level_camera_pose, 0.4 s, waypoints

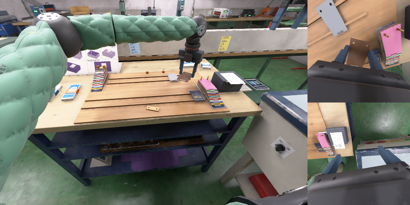R 563 91 607, 0 100 0, 97 0 24, 110. L 177 305 594, -1 100 -1, 85 0 -53, 57. Camera 399, 0 65 76, 100 0 0
R641523402500600500597500524110 L544576399499600499585500447057

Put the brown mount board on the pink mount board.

L567576397500600500600500497053
